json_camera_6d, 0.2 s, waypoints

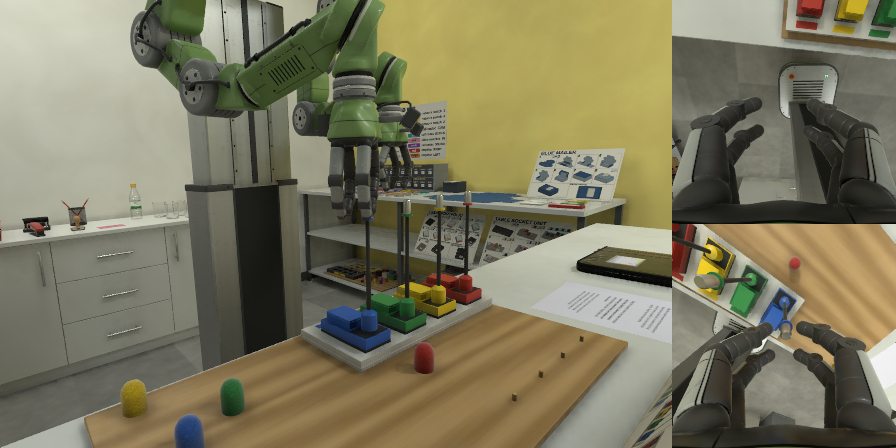R 30 -24 568, 3 99 16, -25 16 -95, 25, tips 18 -20 147, 18 22 147, -18 19 147, -18 -19 147. L 127 -95 929, 3 99 17, -72 14 -68, 49, tips 18 33 147, 18 -32 147, -18 -32 147, -18 32 147. Base. Camera 1057, -3 -99 -17
{"right": {"position": [0.030, -0.024, 0.568], "rotation": [0.968, 0.011, -0.251, -0.249, 0.162, -0.955], "gripper": 0.025, "thumb": [0.018, -0.020, 0.147], "index": [0.018, 0.022, 0.147], "middle": [-0.018, 0.019, 0.147], "ring": [-0.018, -0.019, 0.147]}, "left": {"position": [0.127, -0.095, 0.929], "rotation": [0.695, 0.096, -0.712, -0.718, 0.140, -0.682], "gripper": 0.049, "thumb": [0.018, 0.033, 0.147], "index": [0.018, -0.032, 0.147], "middle": [-0.018, -0.032, 0.147], "ring": [-0.018, 0.032, 0.147]}, "base": [0.000, 0.000, 0.000]}

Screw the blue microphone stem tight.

{"right": {"position": [0.030, -0.024, 0.567], "rotation": [0.968, 0.011, -0.251, -0.249, 0.162, -0.955], "gripper": 0.022, "thumb": [0.018, -0.017, 0.147], "index": [0.018, 0.018, 0.146], "middle": [-0.018, 0.017, 0.146], "ring": [-0.018, -0.017, 0.147]}, "left": {"position": [0.127, -0.095, 0.929], "rotation": [0.695, 0.096, -0.712, -0.718, 0.140, -0.682], "gripper": 0.050, "thumb": [0.018, 0.033, 0.147], "index": [0.018, -0.032, 0.147], "middle": [-0.018, -0.032, 0.147], "ring": [-0.018, 0.032, 0.147]}, "base": [0.000, 0.000, 0.000]}
